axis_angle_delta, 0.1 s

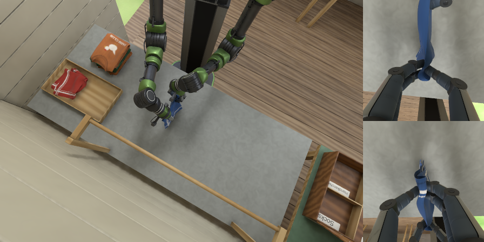R 587 -52 173, -9 8 -99, -25 -97 -5, 0, tips 0 -13 145, 12 3 146, -12 3 147. L 469 -21 173, 12 2 -99, -25 -97 -5, 0, tips 0 10 142, 12 -3 146, -12 -5 144. Base. Camera 837 55 1157, -25 -2 -97, -26 96 5

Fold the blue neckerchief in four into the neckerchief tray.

right position: 0.0 0.7 3.3; rotation: 0.96 -0.27 0.00 3.5; thumb: 0.0 2.4 -1.2; index: 0.0 -1.8 -1.0; middle: 0.0 -2.0 -1.1
left position: 0.0 0.7 3.3; rotation: 0.98 -0.20 0.01 3.4; thumb: 0.0 -1.8 -1.0; index: 0.0 1.8 -1.0; middle: 0.0 1.3 -0.7
base: 0.0 0.0 0.0
